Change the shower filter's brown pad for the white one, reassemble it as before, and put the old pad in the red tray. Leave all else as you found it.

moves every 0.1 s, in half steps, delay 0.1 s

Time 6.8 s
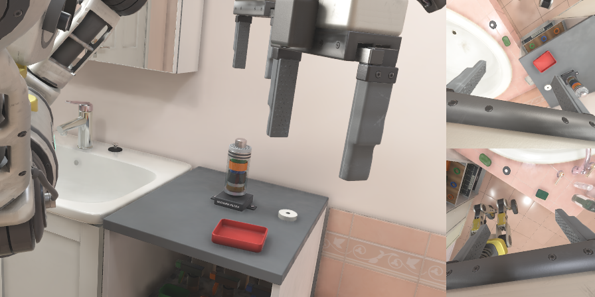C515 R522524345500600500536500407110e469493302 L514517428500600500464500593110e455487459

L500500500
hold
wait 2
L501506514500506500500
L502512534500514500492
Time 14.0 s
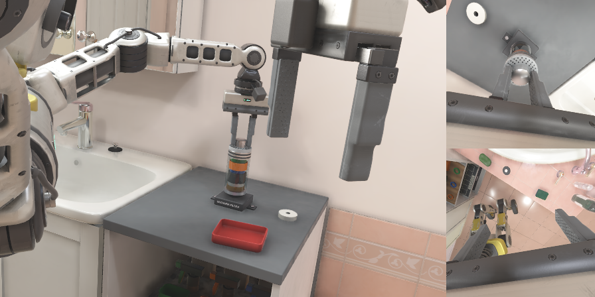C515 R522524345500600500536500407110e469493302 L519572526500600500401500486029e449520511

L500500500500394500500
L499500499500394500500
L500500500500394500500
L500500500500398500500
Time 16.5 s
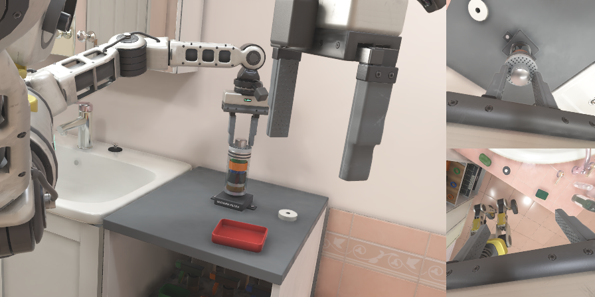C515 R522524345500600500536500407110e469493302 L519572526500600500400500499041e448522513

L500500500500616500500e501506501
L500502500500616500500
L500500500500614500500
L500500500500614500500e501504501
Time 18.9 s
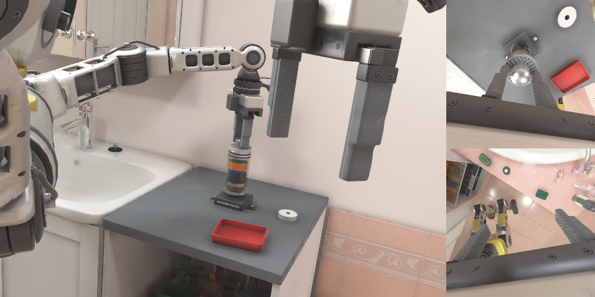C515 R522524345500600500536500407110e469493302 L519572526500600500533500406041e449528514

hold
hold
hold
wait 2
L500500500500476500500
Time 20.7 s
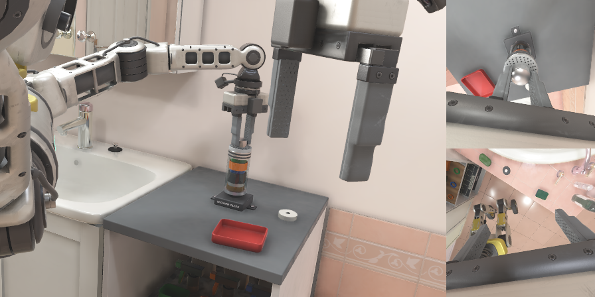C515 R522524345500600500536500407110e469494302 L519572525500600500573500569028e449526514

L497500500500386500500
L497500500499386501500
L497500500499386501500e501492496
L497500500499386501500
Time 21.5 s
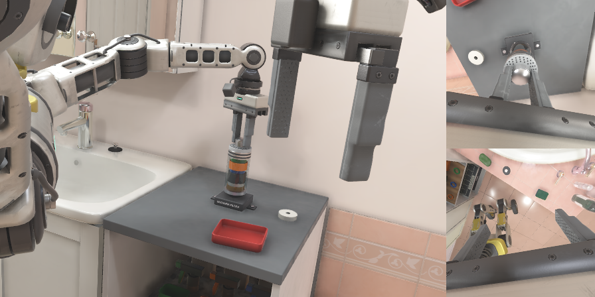C515 R522524345500600500536500407110e469494302 L519571526500600500425500566028e449524513

L499500499500384500500
L499500499500386500500e500492497
L499500499499386499500
L499500499499386499500
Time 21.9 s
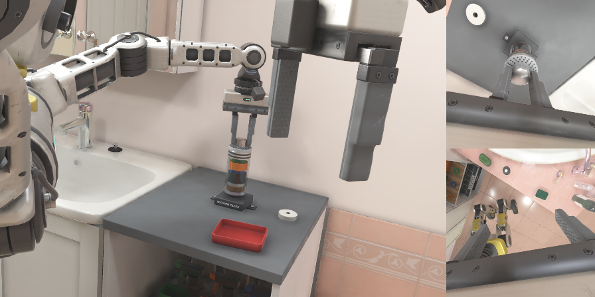C515 R522524345500600500536500407110e469493302 L519571526500600500401500488028e449522512

L499500499500386500500e498490496
L499500499500386500500
L500500500500390500500
L500500500500410500500
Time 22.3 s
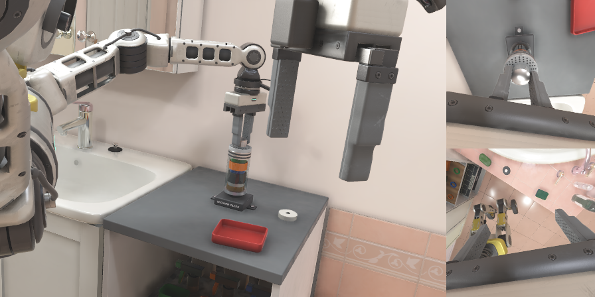C515 R522524345500600500536500407110e469494302 L519571526500600500442500419028e448520512

L500500500500434500500e501490496
L500500500500462500500
hold
hold
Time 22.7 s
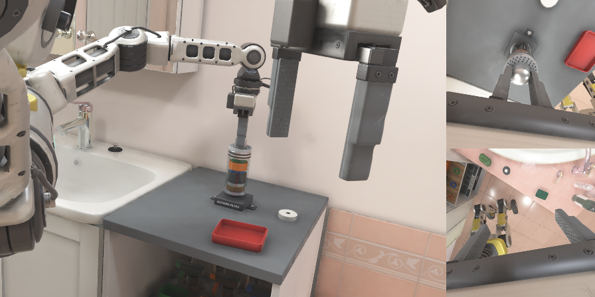C515 R522524345500600500536500407110e469493302 L519571526500600500488500401028e448519511

hold
L500500500500500500512
hold
hold
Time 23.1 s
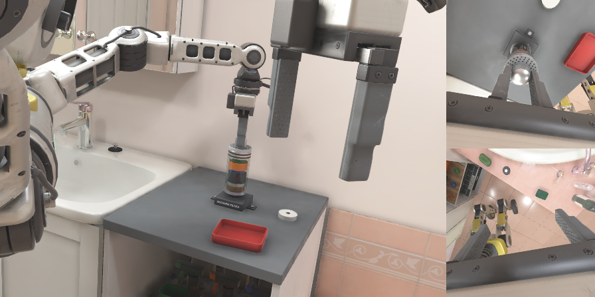C515 R522524345500600500536500407110e469493302 L519571526500600500490500401041e448519511

hold
L500500500500514500500
L500500500500536500500
L500500500500564500500
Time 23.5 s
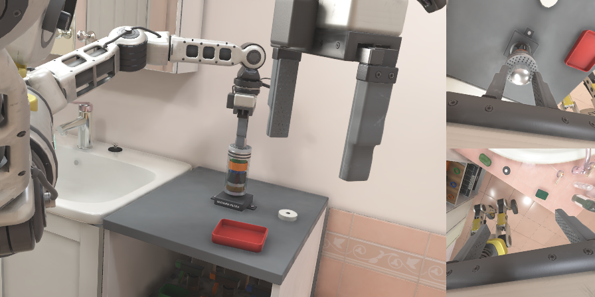C515 R522524345500600500536500407110e469493302 L519571526500600500482500402040e448519511

L500500500500590500500
L500500500500606500500e500506503
L500500500500614500500
L500500500500614500500
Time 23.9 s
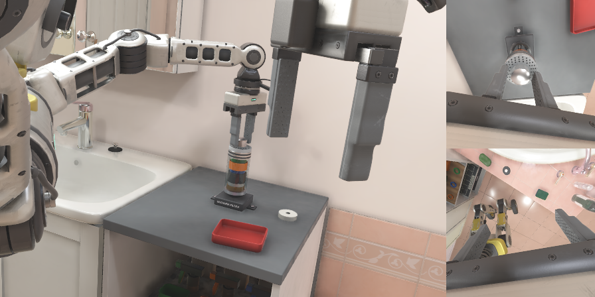C515 R522524345500600500536500407110e469493302 L519571526500600500425500434040e448521512

L500502500500614500500e501506501
L500500500500614500500
L500498500500614500500
L500500500500614500500e500506503
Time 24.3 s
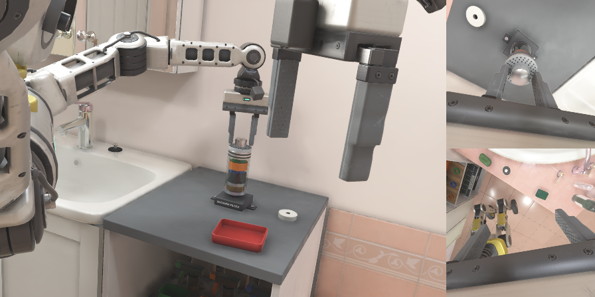C515 R522524345500600500536500407110e469494302 L519571525500600500401500511040e448522513

L500500500500614500500
L500500500500614500500
L500502500500614500500e501506501
L500500500500614500500
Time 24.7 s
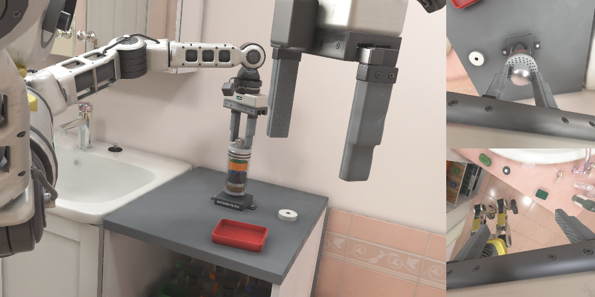C515 R522524345500600500536500407110e469493302 L519571525500600500441500581040e448524513

L500498500500616500500
L500500500500616500500e501504501
L500502500500614500500
L500500500500614500500
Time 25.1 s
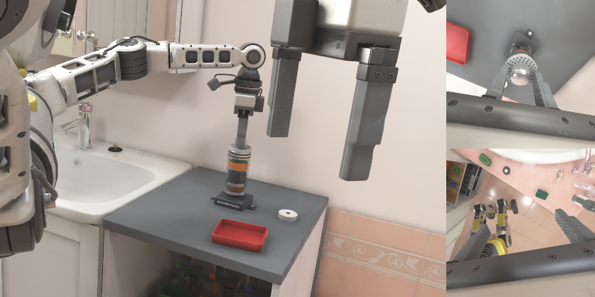C515 R522524345500600500536500407110e469493302 L519571526500600500521500598040e449525514

L500500500500614500500e497504500
L500500500501614499500
L500500500501614499500
L500500500500614500500e501504501
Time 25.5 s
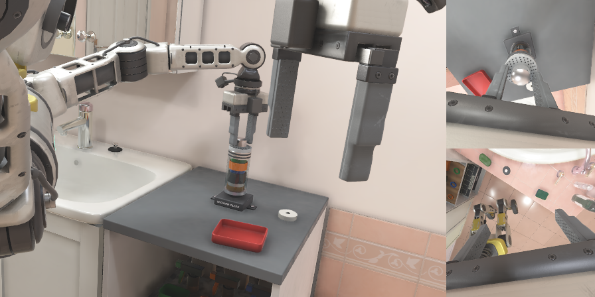C515 R522524345500600500536500407110e469494302 L519571525500600500586500551040e449526514

L500500500500614500500
L500500500500614500500
L500500500500614500500e501500499
L500500500500614500500
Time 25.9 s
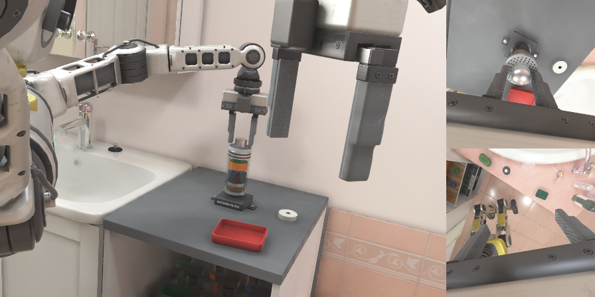C515 R522524345500600500536500407110e469493302 L519571526500600500596500470040e449527514

L500500500501614499500
L500500500500602500500
L500500500500580500500
L500500500500552500500
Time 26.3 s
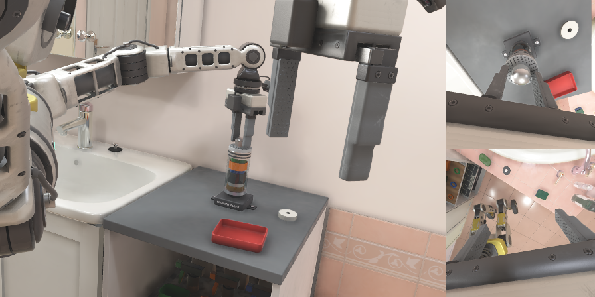C515 R522524345500600500536500407110e469493302 L519571526500600500548500412040e449528514

L500500500500524500500
hold
hold
L500500500500498500460
hold
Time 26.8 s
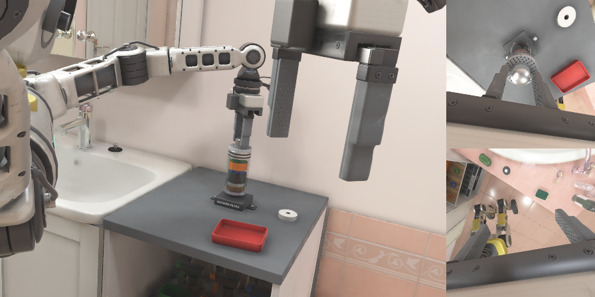C515 R522524345500600500536500407110e469493302 L519571526500600500533500406040e449529515

hold
hold
hold
hold
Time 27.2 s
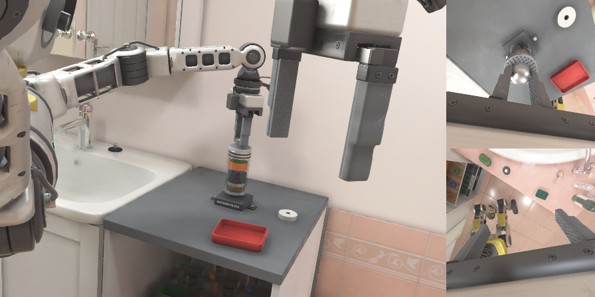C515 R522524345500600500536500407110e469493302 L519571525500600500533500406029e449529515

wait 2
L500500500500478500500e499492499
L500500500500450500500
L500500500500420500500
L500500500500400500500
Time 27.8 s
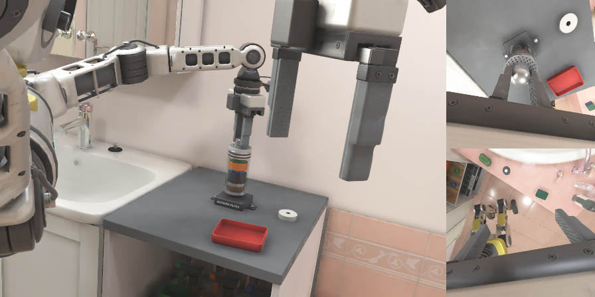C515 R522524345500600500536500407110e469493302 L519571525500600500549500413028e449528514

L500500500500390500500e499492499
L500500500500386500500
L499500501500384500500
L499500501500386500500
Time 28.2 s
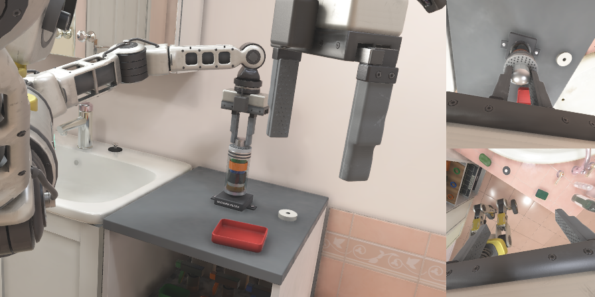C515 R522524345500600500536500407110e469493302 L519571525500600500596500471028e449527514

L499500501500386500500e499494499
L499500501500386500500
L499500501500386500500e500490497
L499500501500386500500
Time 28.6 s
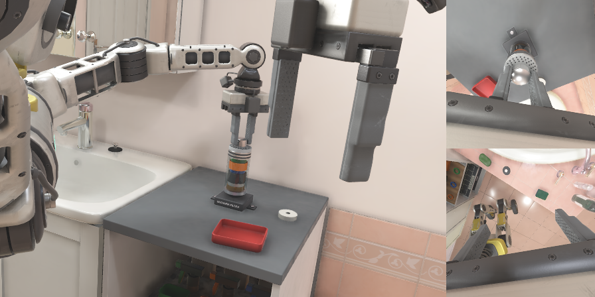C515 R522524345500600500536500407110e469494302 L519571525500600500586500551028e449526514

L499500501500384500500
L497500500500384500500e500494500
L497500500500386500500
L497500500499386501500
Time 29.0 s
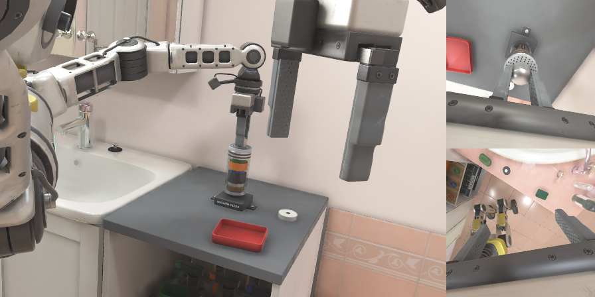C515 R522524345500600500536500407110e469493302 L519571526500600500519500598028e449525514

L497500500499386501500e498492496
L497500500500386500500
L499500499500386500500
L499500499500386500500e500492497
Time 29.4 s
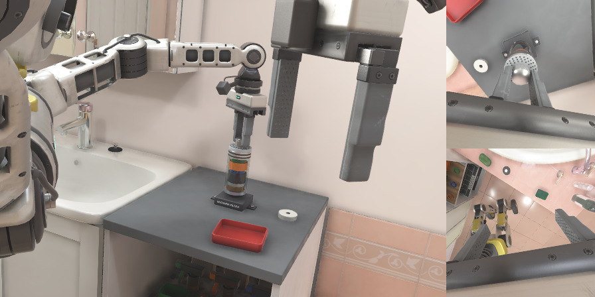C515 R522524345500600500536500407110e469494302 L519571526500600500441500580028e449524513

L499500499500386500500
L499500499500386500500
L499500499500386500500e497492497
L499500499500386500500
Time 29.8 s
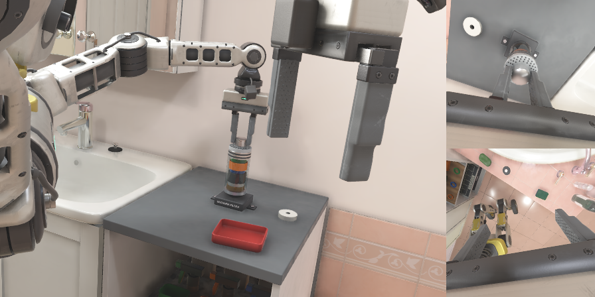C515 R522524345500600500536500407110e469494302 L519571526500600500401500510028e449523513

L499500499500386500500
L499500499500386500500e498490496
L499500499500386500500
L500500500500388500500
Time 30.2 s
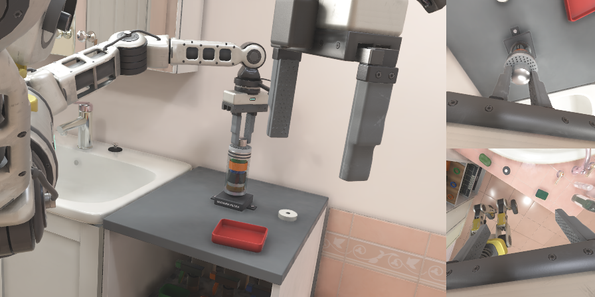C515 R522524345500600500536500407110e469494302 L519571526500600500425500433028e449521512

L500500500500408500500
L500500500500434500500e498490496
L500500500500464500500
hold
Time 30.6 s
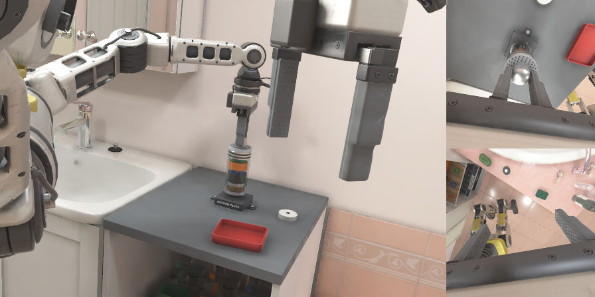C515 R522524345500600500536500407110e469493302 L519571526500600500482500402028e449519511

L500500500500498500500
hold
L500500500500500500512
hold
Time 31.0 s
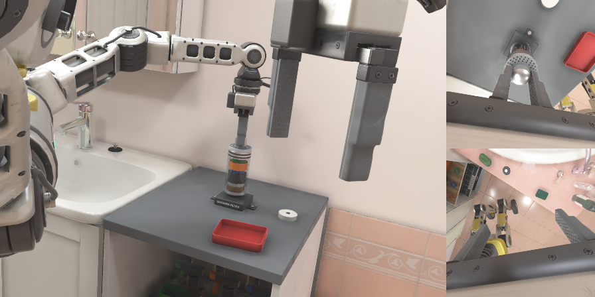C515 R522524345500600500536500407110e469493302 L519571526500600500488500401028e449519511

hold
hold
L500500500500504500500
L500500500500522500500
L500500500500546500500
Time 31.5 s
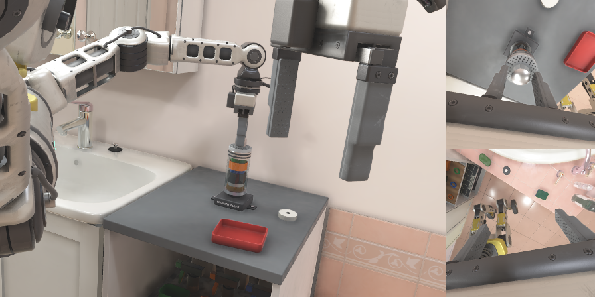C515 R522524345500600500536500407110e469493302 L519571526500600500487500401040e449519511

L500500500500574500500
L500502500500596500500
L500502500500606500500e496504502
L500500500500608500500
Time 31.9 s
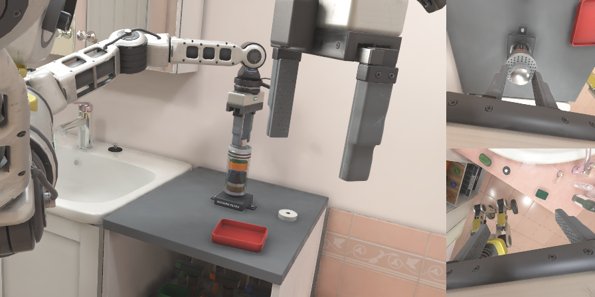C515 R522524345500600500536500407110e469493302 L519571526500600500442500419040e449521512

L500498500500610500500
L500500500500610500500
L500500500500608500500e500504503
L500500500500608500500
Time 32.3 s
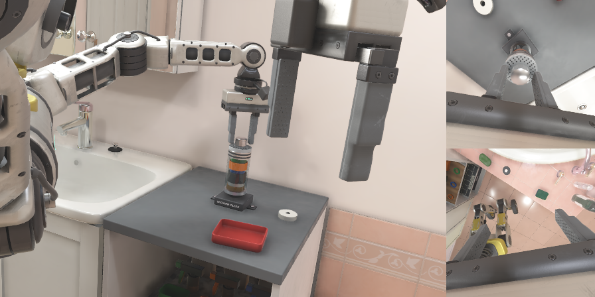C515 R522524345500600500536500407110e469493302 L519571526500600500401500485040e448522513

L500500500500608500500
L500502500500610500500e501504501
L500500500500610500500
L500498500500608500500
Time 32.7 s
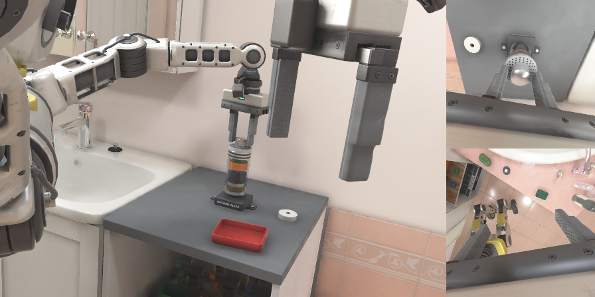C515 R522524345500600500536500407110e469493302 L519571526500600500420500560040e448523513

L500500500500608500500
L500500500500608500500e503500500
L500500500500610500500
L500500500500610500500
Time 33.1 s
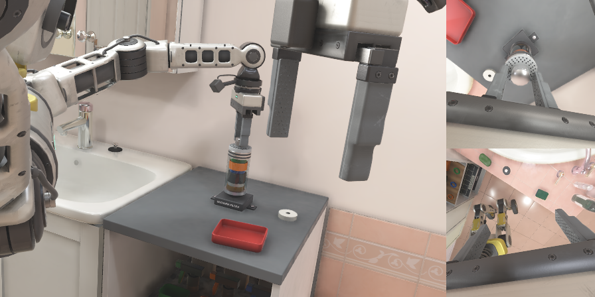C515 R522524345500600500536500407110e469493302 L519571526500600500486500599040e448524514

L499502501500608500500
L500500500500608500500e500502500
L500498500500610500500
L501498499500610500500
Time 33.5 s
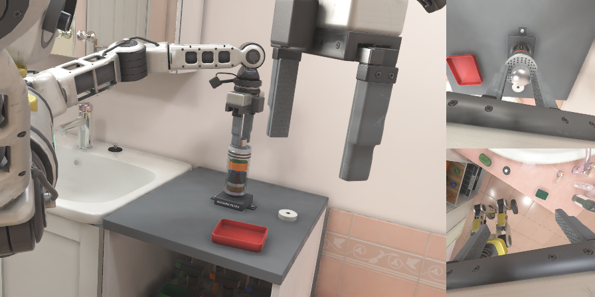C515 R522524345500600500536500407110e469494302 L519571526500600499561500579040e448526514

L500502500500608500500
L500502500501608499500e497502503
L500500500501610499500
L500498500500610500500
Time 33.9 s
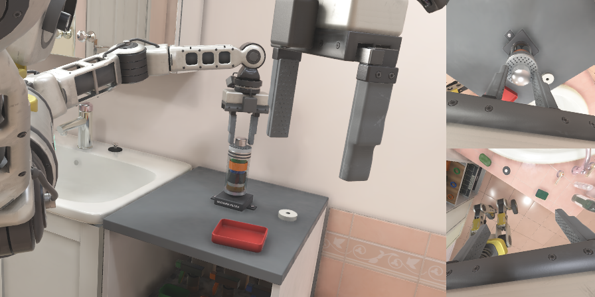C515 R522524345500600500536500407110e469494302 L519571526500600500599500512040e449527514

L500500500500608500500e503502500
L500500500500604500500
L500500500500588500500
L500500500500564500500
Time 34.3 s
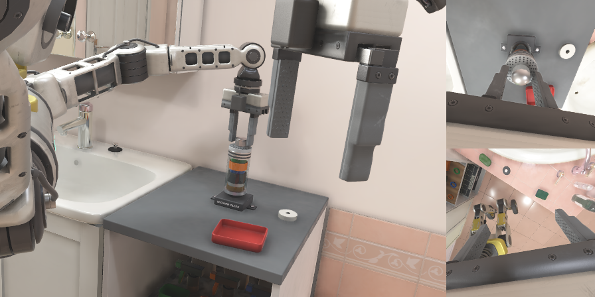C515 R522524345500600500536500407110e469494302 L519571526500600500578500438040e449527514

L500500500500534500500
hold
hold
L500500500500500500460
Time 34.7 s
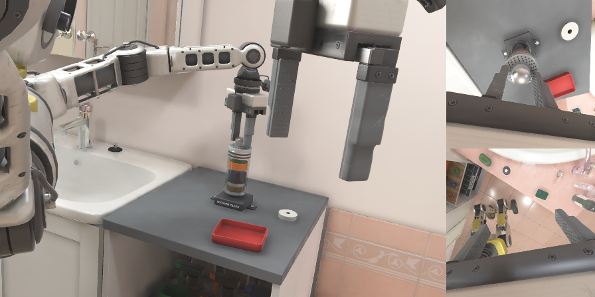C515 R522524345500600500536500407110e469494302 L519571526500600500556500417040e449528514

hold
hold
hold
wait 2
L500500500500478500500
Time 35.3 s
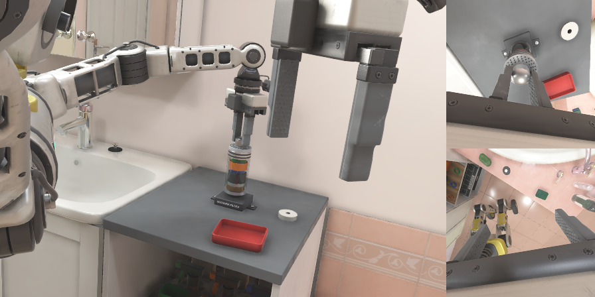C515 R522524345500600500536500407110e469494302 L519571525500600500556500417029e449528514

L500500500500452500500e499492499
L500500500500424500500
L500500500500404500500
L499498501500392500500
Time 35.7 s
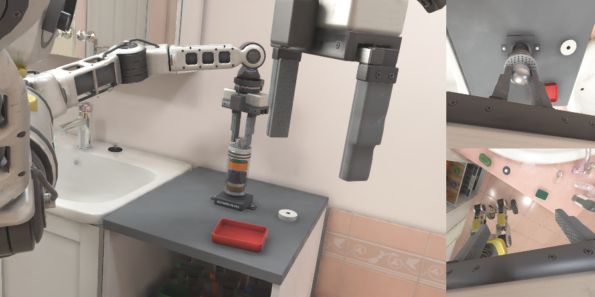C515 R522524345500600500536500407110e469493302 L519571525500600500585500447029e449527514

L499498501500390500500e501490499
L499498501500390500500
L499498501500390500500
L499496501500390500500
